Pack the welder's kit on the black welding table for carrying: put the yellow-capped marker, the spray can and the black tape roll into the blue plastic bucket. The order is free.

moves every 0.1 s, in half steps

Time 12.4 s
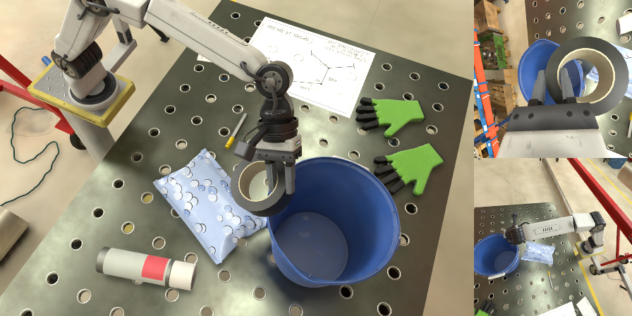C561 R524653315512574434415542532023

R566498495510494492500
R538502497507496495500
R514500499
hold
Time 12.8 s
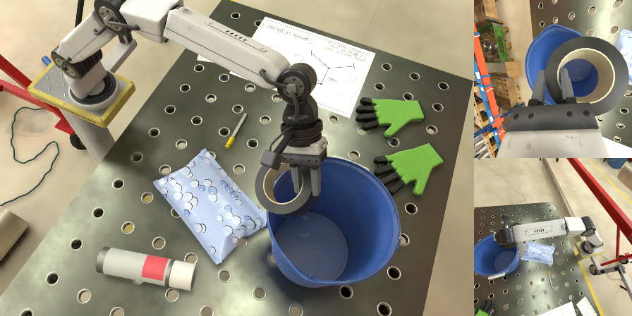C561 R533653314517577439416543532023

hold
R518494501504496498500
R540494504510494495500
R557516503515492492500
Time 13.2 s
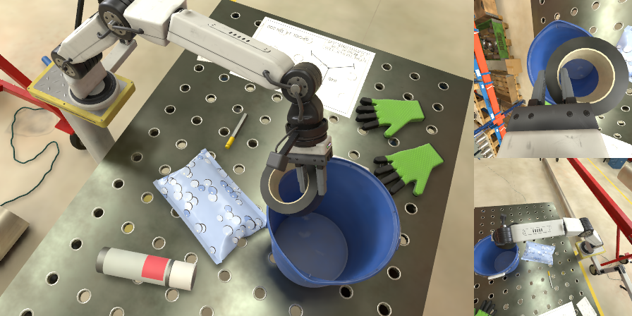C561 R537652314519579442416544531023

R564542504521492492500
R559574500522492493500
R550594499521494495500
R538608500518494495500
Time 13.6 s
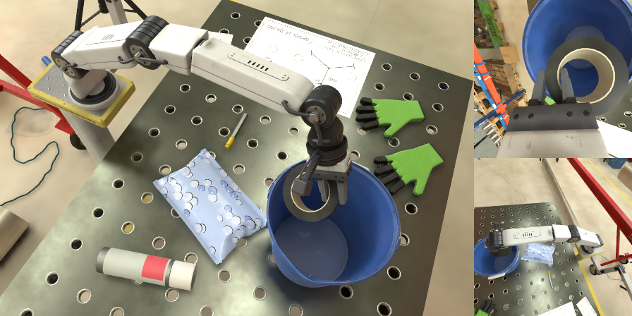C561 R548663315525585453416543533023

R531610501517496496500
R527610503515496498500
R524610503515496498500
R519608503515496498500
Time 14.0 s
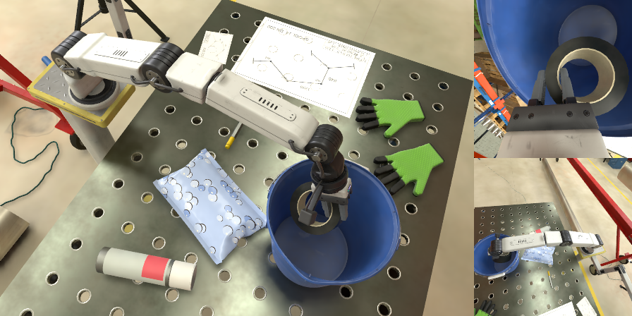C561 R555689315529589466416541536023

R513606506515498498500
R510596507514498497500
R506586505513498498500
R502574504510498498500
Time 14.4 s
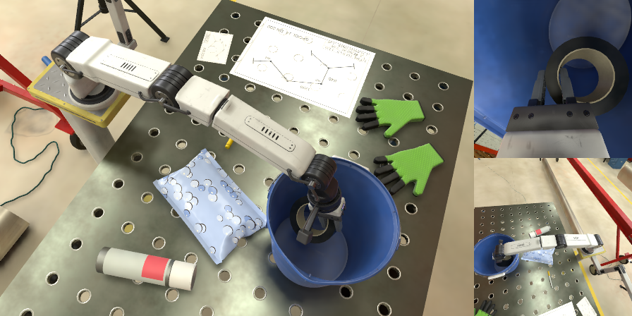C561 R558710316532592476416539538023

R500566506510498498500
R499552504508500500500
R497542503508500500500
R497530503
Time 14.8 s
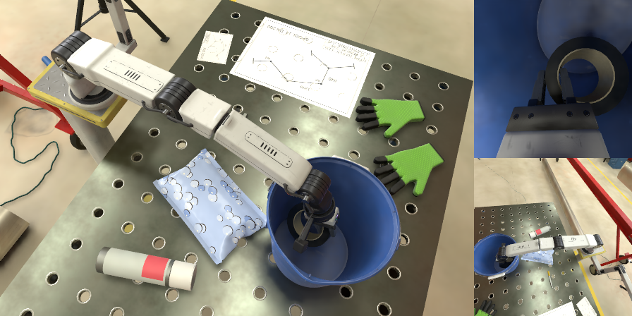C561 R558722317533593482416537540023

R499520501
R499510501
hold
hold
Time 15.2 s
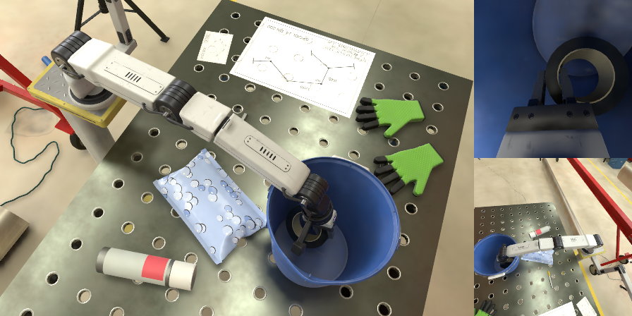C561 R558724317533593482416537540023

hold
hold
R500500500501500499527
hold
hold
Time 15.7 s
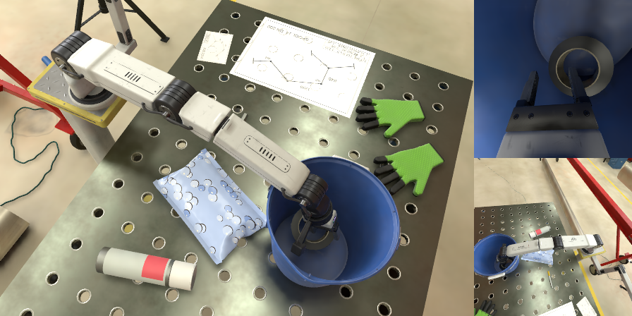C561 R558724317534593483417538540050

R499502501
hold
hold
R502484507504502501500
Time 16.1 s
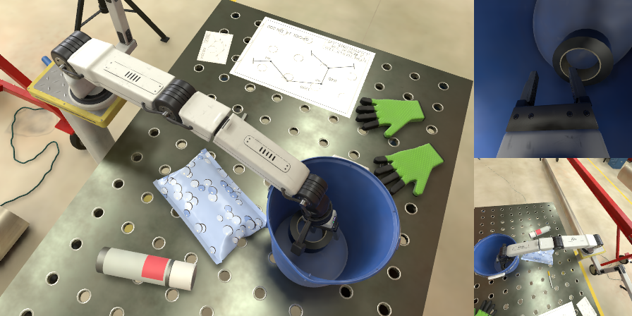C561 R558724317533593483417538541050

R502464513508506500500
R504440520513512495500
R504424525517514494500
R503412532521516495500
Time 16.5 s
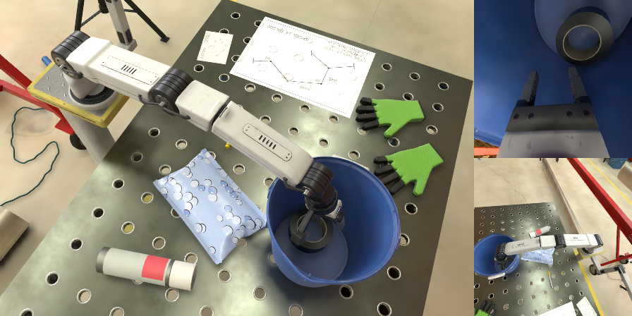C561 R558711322535593490422535551050

R500406535524518495500
R499400537525520493500
R496396540525522493500
R494396543527522492500
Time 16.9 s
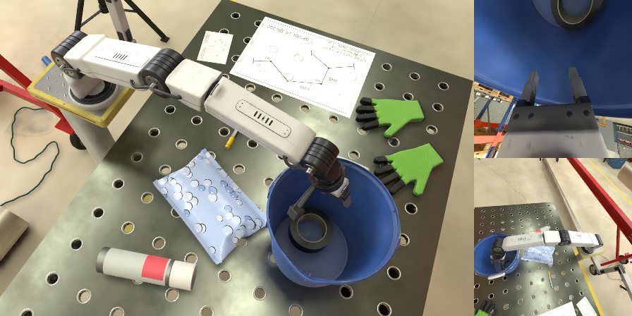C561 R558690330539592501432528568050

R489400544529524492492
R487408545531524493500
R487418545531524493500
R484432545529524494500
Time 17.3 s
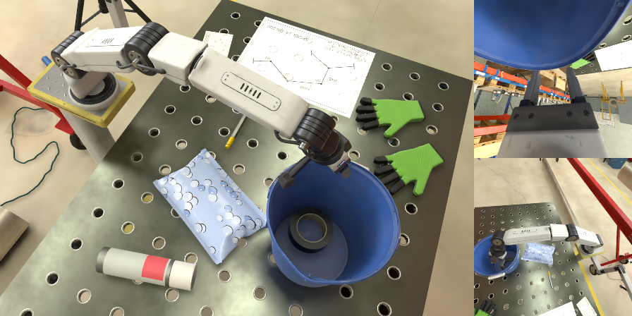C561 R555672339545588513447515583042

R484444542529524494500
R484456542529524494500
R484466542529526494500
R482476540530526497500
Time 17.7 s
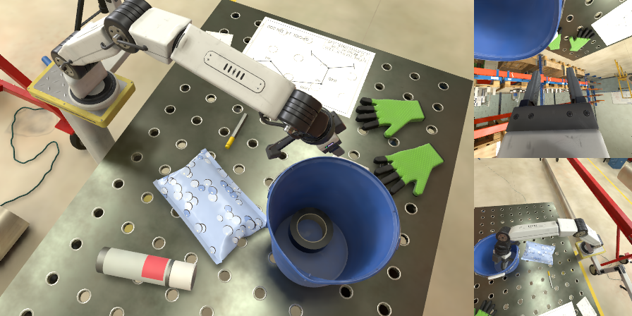C561 R552663348552583522464498593042

R483484539530526497500
R483492539528524499500
R481496539530524500500
R481504539531526501500
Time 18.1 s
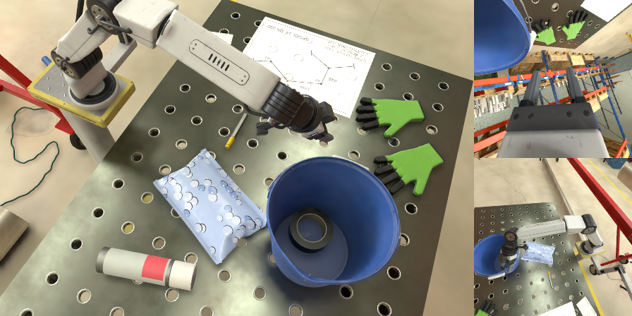C561 R548661356557577529481478596042

R479508538530526503500
R479514538530526503500
R478518539529526504500
R478522539527524506500
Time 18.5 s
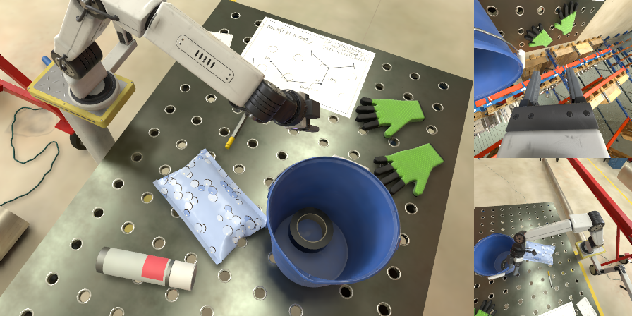C561 R543665364561572534500458591042

R478524536529524507500
R476528535530526508500
R475530534529526510500
R475534534527524511500
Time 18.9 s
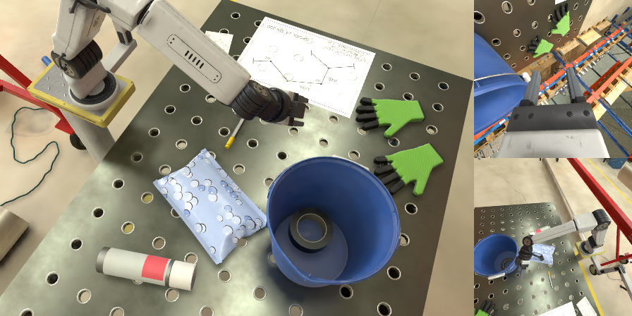C561 R538670371563568537519441578042

R475534531527524511500
R473536532528524514500
R473536530528524514500
R473538530526522516500
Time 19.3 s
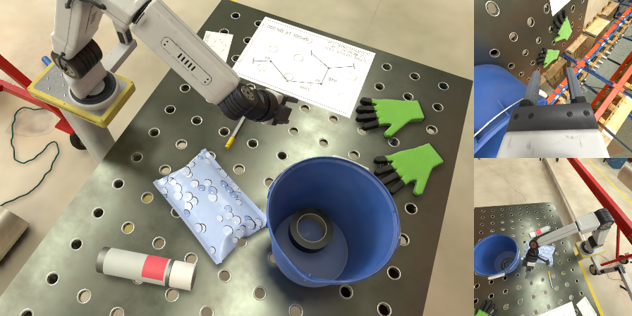C561 R533678378563567539537430560042

R472540528526522516500
R472542528526522519500
R470542527526522519500
R471542525525522520500
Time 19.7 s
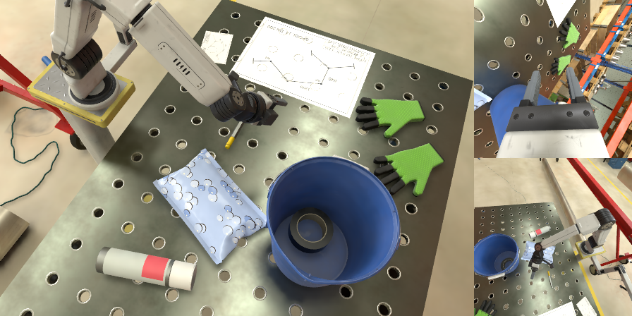C561 R527687384561567542555426539042

R470542524525520520500
R470544524525520523500
R469546523525520523500
R470546521525520523500
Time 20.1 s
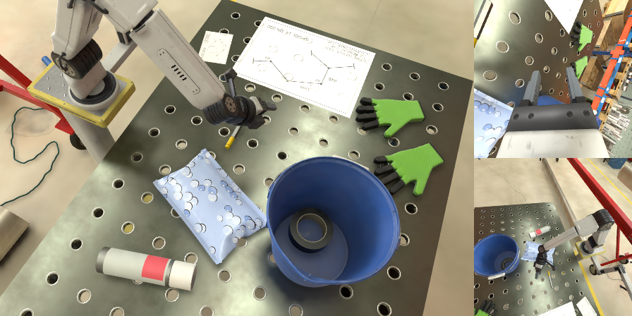C561 R521695388557569545569430519042

R470546518524520524500
R470546518524520524500
R468546517522518526500
R468546517522518526500
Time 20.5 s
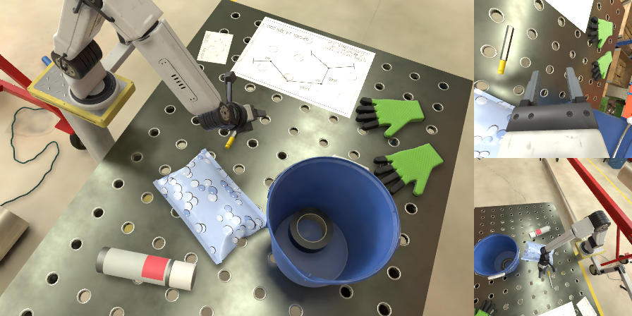C561 R515704392551570549582442498042

R468546517522518526500
R468546517524516527500
R468546514524516527500
R468546514521516527500
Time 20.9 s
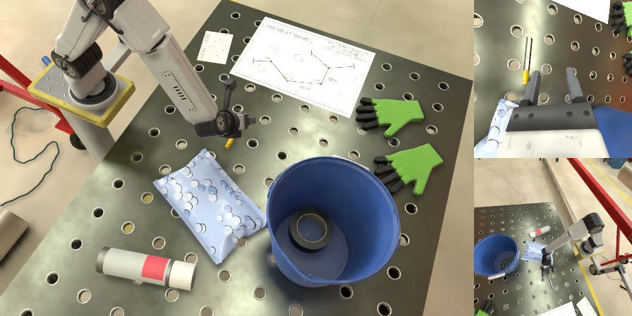C561 R507715395543571556590464476042

R469546513521516527500
R469544513521516527500
R471544511521516527500
R475540510518514525500
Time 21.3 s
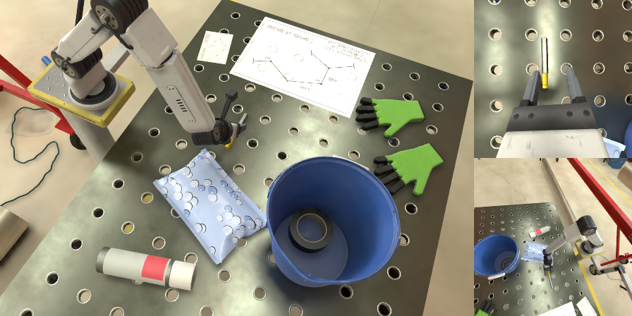C561 R502723398537570561592484464042

R479534508517512520500
R483526506513510515500
R487520505509506511500
R493510502505504507500
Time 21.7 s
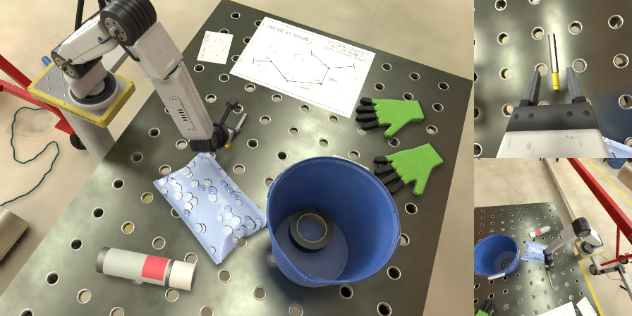C561 R498729399533568566590499456042

hold
R500500500
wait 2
R503518506
R506538511
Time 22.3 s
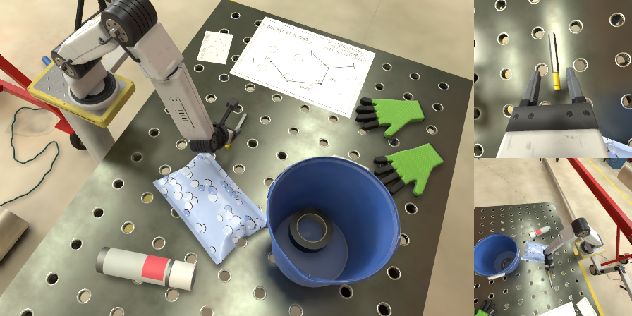C561 R498731400533568566590500455042

R508548515
R506546514
R506540514
R508534512
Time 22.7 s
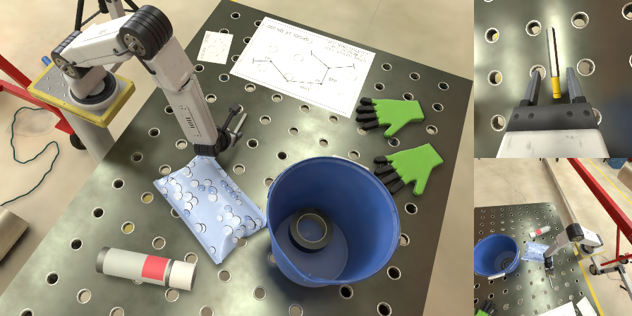C561 R499739402533568566590500455042

R506530511
R503524508
R503518506
R502512504
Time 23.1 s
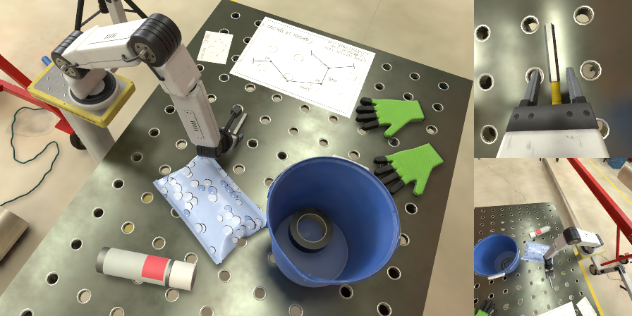C561 R500745404533568566590500455042

R500508503
hold
hold
R500498500500500500460
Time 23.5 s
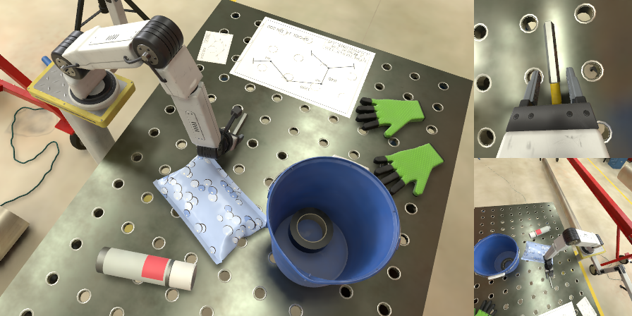C561 R500747405533568566590500455042

R500498500500500500460
R500500500500500500467
hold
hold
hold
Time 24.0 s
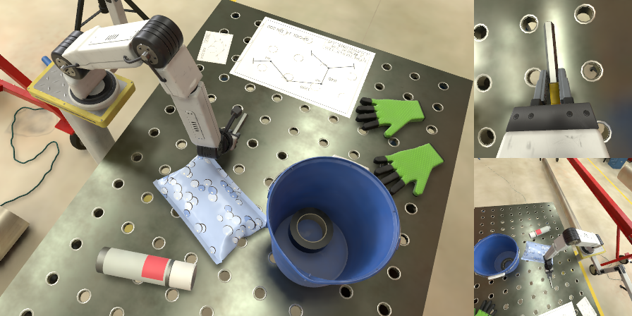C561 R500746405533568566590500455017

R503482500
R506460497500502500500
R512436490500506497500
R520420481498508493500
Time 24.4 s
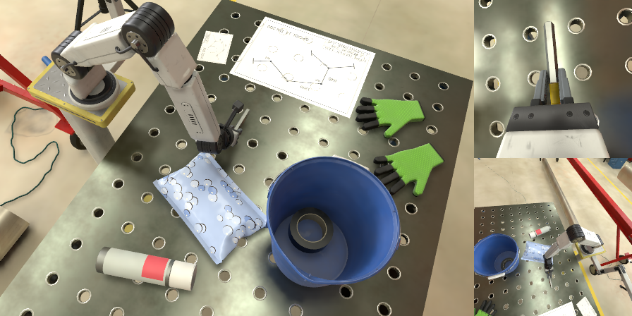C561 R502739404535568565589499454017

R530406470498512490500
R536400463497516489500
R539398454497518489500
R541400448497518489500
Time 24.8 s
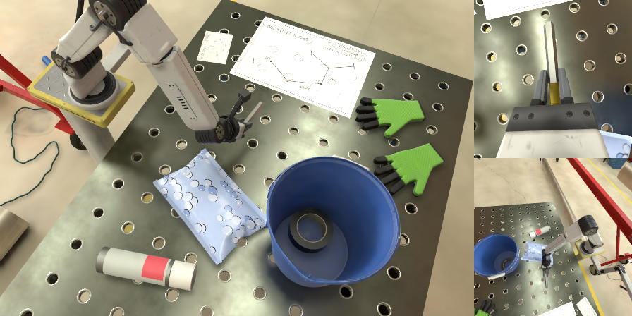C561 R509719396546566559583492445017

R543404444495518490500
R543406441492518490500
R539408436494518492500
R541410432493516493500
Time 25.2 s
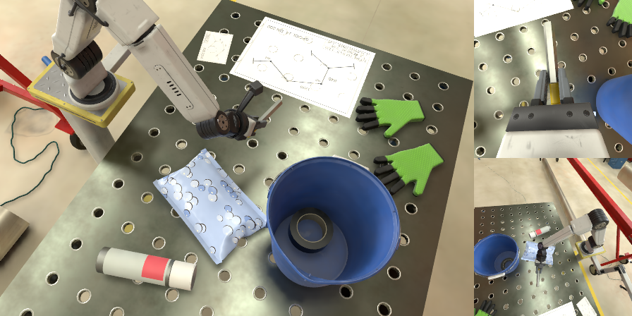C561 R518697382559565549573483434017

R539414427493514496500
R538416426491514498500
R534420420492514500500
R534424418492512503500
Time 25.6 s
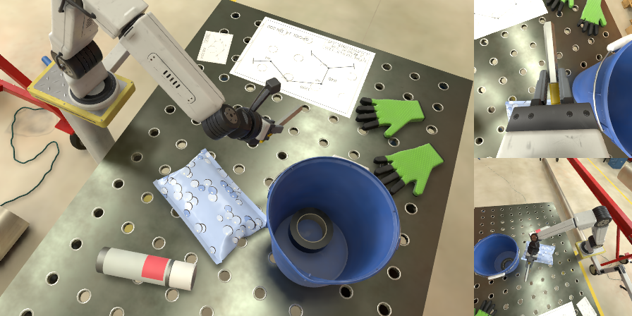C561 R526679366563567539567479429017

R533430413492512506500
R531436409489512509500
R531446409488510513500
R528460412488508516500
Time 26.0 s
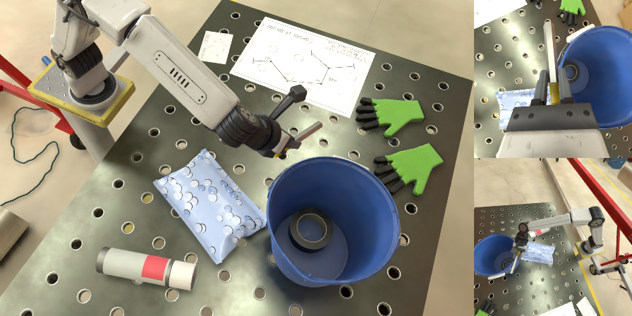C561 R533667348560575529563478425017

R522480425488506516500
R517494440489506515500
R511500464493504510500
hold
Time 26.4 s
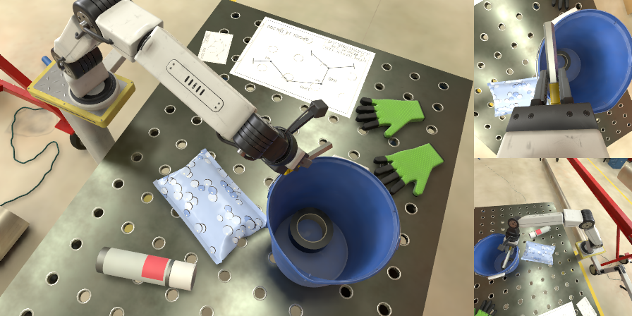C561 R536665338554581522562479425017

hold
hold
hold
R506490487496502502500
R514486472492504506500
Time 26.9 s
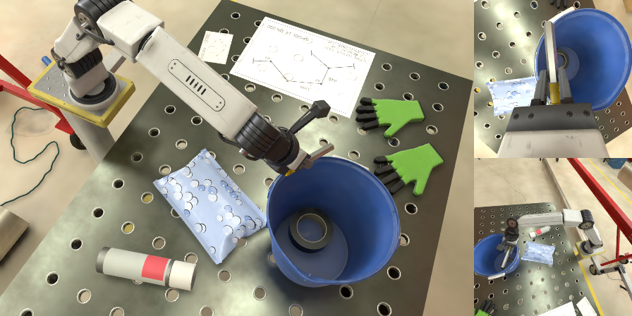C561 R536664336553582520562478424017

R519502461488504516500
R519528458487504523500
R517562461488504525500
R513590468490502526500
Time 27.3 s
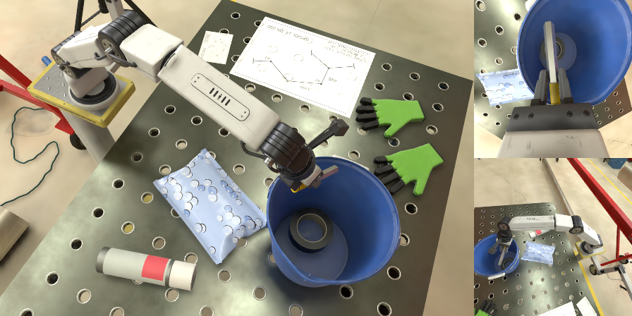C561 R540672327540591511563482425017

R510604474491500524500
R507606477491500522500
R505606480490502520500
R505604483490502520500
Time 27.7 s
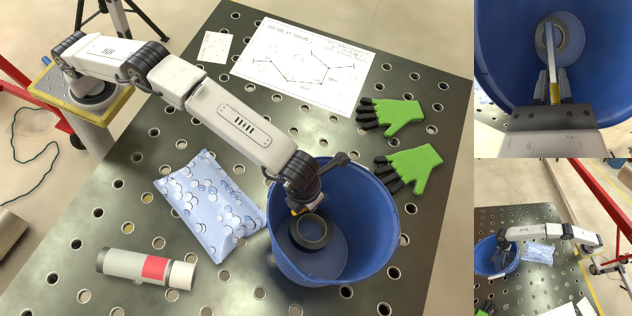C561 R541694323524597505565488425017

R502600486491500519500
R499596489492500517500
R497586492494502516500
R497576494494502513500
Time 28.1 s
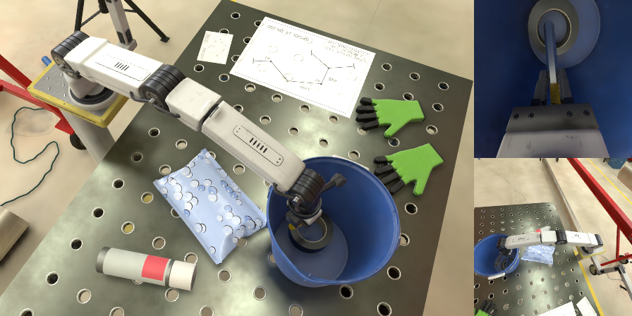C561 R541712321513599500566491425017

R496566496495500512500
R496558499495500512500
R496548499495500509500
R497536500496500507500
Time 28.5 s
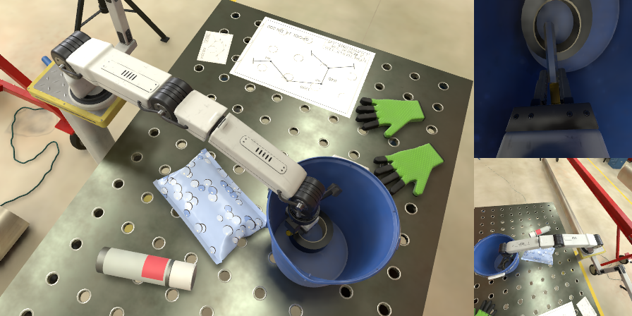C561 R541724320505600496566494425017

R497526500
R496520502499500504500
R497510500
hold
